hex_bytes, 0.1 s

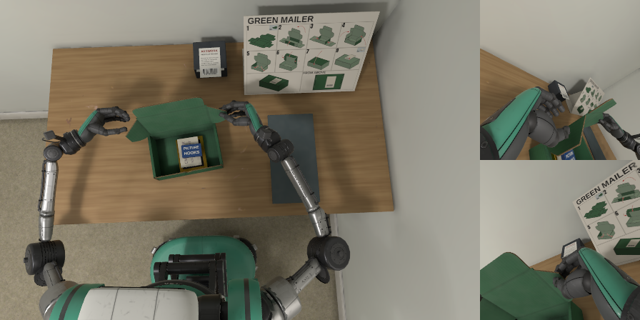R -51 946 323, -94 31 14, 14 0 99, 0, tips 17 43 123, 23 55 125, 5 55 124, -12 54 121, -28 53 109. L -364 947 293, 99 12 -4, -3 -9 -100, 28, tips 15 -25 124, 21 -69 126, 4 -68 125, -13 -69 121, -28 -71 109. Base. Camera 1928, 0 98 18, 100 0 0

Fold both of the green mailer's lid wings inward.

800800800800800800FFF80080080080080080080080080080080080080080080080781282B7D38097F99DF800800800800800800800800800800800800800800800800800800
